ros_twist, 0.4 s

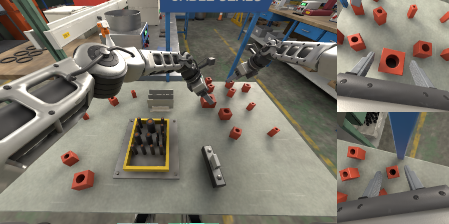R 677 -352 58, 43 21 -88, 45 -89 0, 53. L 543 -187 57, 1 -66 -75, -100 -1 0, 83. Base. Head 0 49. Camera 118 0 420, 66 0 -75, 0 -100 0

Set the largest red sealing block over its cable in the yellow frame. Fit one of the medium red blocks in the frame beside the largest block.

right_twist: {linear: {x: -0.001, y: 0.004, z: -0.032}, angular: {x: 0.00, y: 0.01, z: 0.01}}
right_gripper: {position: 0.053}
left_twist: {linear: {x: 0.000, y: 0.001, z: -0.034}, angular: {x: 0.00, y: 0.00, z: 0.00}}
left_gripper: {position: 0.083}
cmd_vel: {linear: {x: 0.000, y: 0.000}, angular: {z: 0.000}}
head: {pan: 0.00, tilt: 0.00}
